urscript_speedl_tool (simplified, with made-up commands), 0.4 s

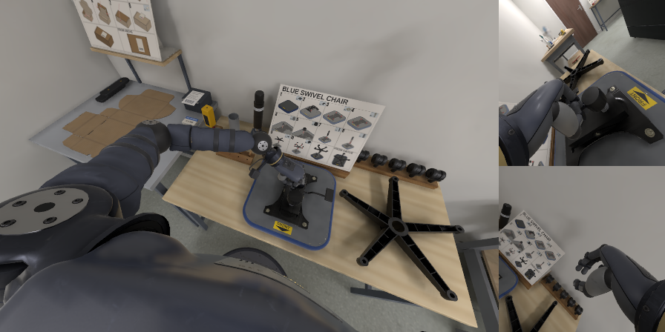R 524 195 222, 1 94 34, 2 -34 94, 17, tips 15 31 124, 23 62 125, 6 63 125, -10 40 66, -21 39 60. L 163 568 273, 22 97 -11, -87 24 42, 0, tips 21 -43 81, 18 -42 123, 6 -44 74, -10 -40 67, -22 -38 60. Base. Head 21 57. Camera 727, 0 84 55, 100 0 0

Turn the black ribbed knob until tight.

right: speedl(in_tool([0.000, 0.000, 0.000, 0.00, 0.00, 0.00]), a=5)
right: rq_move(210)
right: set_thumb([0.000, 0.000, 0.000])
right: set_index([0.000, 0.000, 0.000])
right: set_middle([0.000, 0.000, 0.000])
right: set_ring([0.000, 0.000, 0.000])
right: set_little([0.000, 0.000, 0.000])
left: speedl(in_tool([0.039, -0.082, 0.023, 0.00, -0.11, -0.43]), a=5)
left: rq_move(255)
left: set_thumb([0.000, 0.000, 0.000])
left: set_index([-0.002, -0.004, 0.001])
left: set_middle([0.000, 0.000, 0.000])
left: set_ring([0.000, 0.000, 0.000])
left: set_little([0.000, 0.000, 0.000])
set_base([0.001, 0.000, 0.000])
set_head([0.00, 0.00])
